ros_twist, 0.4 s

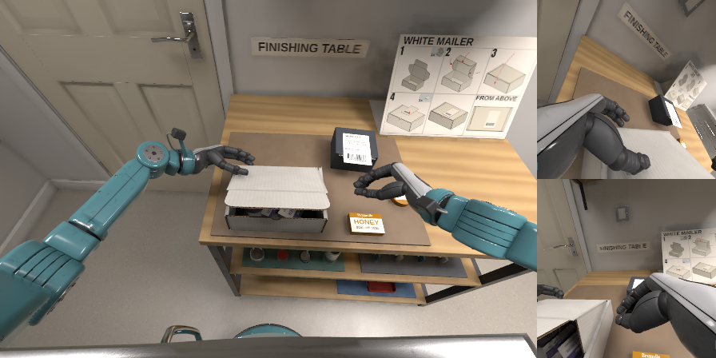R 419 -212 955, 25 68 -69, 96 -29 6, 0, tips 15 39 124, 21 53 126, 4 52 126. L 525 46 909, -28 -94 -21, -87 16 46, 66, tips 18 -6 124, 21 -86 125, 4 -86 125. Base. Camera 123 -2 1407, 58 -1 -81, -2 -100 0

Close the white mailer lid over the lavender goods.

right_twist: {linear: {x: -0.007, y: 0.005, z: -0.003}, angular: {x: -0.41, y: 0.08, z: 0.59}}
right_gripper: {position: 0.000}
right_thumb: {thumb_x: 0.006, thumb_y: 0.053, thumb_z: -0.023}
right_index: {index_x: -0.005, index_y: -0.036, index_z: -0.017}
right_middle: {middle_x: 0.000, middle_y: -0.018, middle_z: -0.010}
left_twist: {linear: {x: -0.012, y: 0.001, z: -0.017}, angular: {x: -0.03, y: -0.52, z: 0.00}}
left_gripper: {position: 0.062}
left_thumb: {thumb_x: 0.000, thumb_y: -0.002, thumb_z: 0.001}
left_index: {index_x: 0.002, index_y: 0.003, index_z: 0.000}
left_middle: {middle_x: 0.000, middle_y: 0.000, middle_z: 0.000}
cmd_vel: {linear: {x: 0.000, y: 0.000}, angular: {z: 0.000}}
